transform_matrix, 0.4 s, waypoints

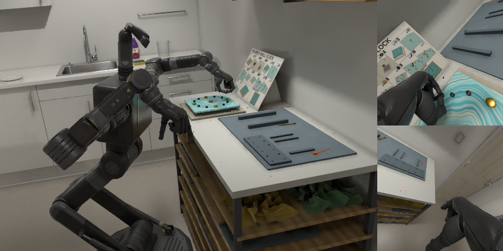R 338 -338 186, 0 1 -100, 100 0 0, 65, tips 15 -9 124, 15 99 126, 7 44 74, -10 40 66, -21 39 60. L 395 512 85, 2 -4 -100, -100 -8 -2, 1, tips 17 -34 106, 18 -58 108, 7 -44 67, -10 -42 59, -21 -40 54. Base. Camera 648 -1403 645, -23 91 -36, 97 22 -7
right matrix: 0.000 1.000 -0.002 0.338 1.000 0.000 0.005 -0.338 0.005 -0.002 -1.000 0.186; gripper: 0.065; thumb: 0.015 -0.009 0.124; index: 0.015 0.099 0.126; middle: 0.007 0.044 0.074; ring: -0.010 0.040 0.066; little: -0.021 0.039 0.060
left matrix: 0.083 -0.996 0.019 0.395 -0.996 -0.084 -0.037 0.512 0.038 -0.016 -0.999 0.085; gripper: 0.001; thumb: 0.017 -0.034 0.106; index: 0.018 -0.058 0.108; middle: 0.007 -0.044 0.067; ring: -0.010 -0.042 0.059; little: -0.021 -0.040 0.054
base: 0.000 0.000 0.000

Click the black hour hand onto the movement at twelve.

right matrix: 0.000 1.000 -0.003 0.339 1.000 0.000 0.006 -0.338 0.006 -0.003 -1.000 0.186; index: 0.015 0.103 0.125; ring: -0.010 0.040 0.065
left matrix: -0.365 -0.930 -0.037 0.361 -0.929 0.367 -0.051 0.507 0.061 0.016 -0.998 0.085; gripper: 0.000; thumb: 0.017 -0.036 0.104; index: 0.019 -0.054 0.106; ring: -0.010 -0.042 0.060; little: -0.021 -0.041 0.053
